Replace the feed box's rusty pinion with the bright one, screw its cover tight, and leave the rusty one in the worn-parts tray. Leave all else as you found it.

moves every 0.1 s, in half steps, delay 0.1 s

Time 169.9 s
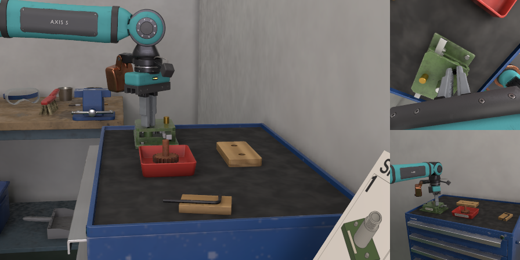C513 R471570549500600500429500430009

R499498502501644498500
R499498502501644498500
R499498502501644498500
R499498502501642498500
R499498502501642498500
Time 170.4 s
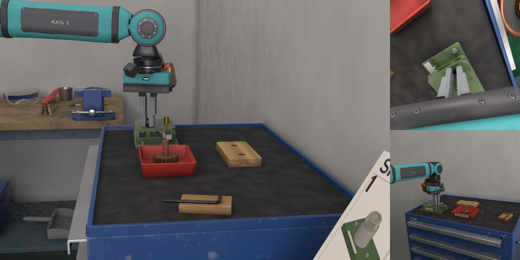C513 R471570549499600500403499525009

R499498502501642498500
R499498502499644498500
R499498502499644498500
R499498502499644498500
R499498502501644498500
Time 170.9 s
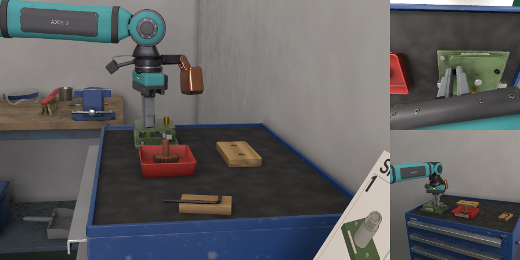C513 R471570549500600500471500596009

R499498502500644500500
R499498502500644500500
R499498502500642500500
R499498502500642500500
R499498502500644500500
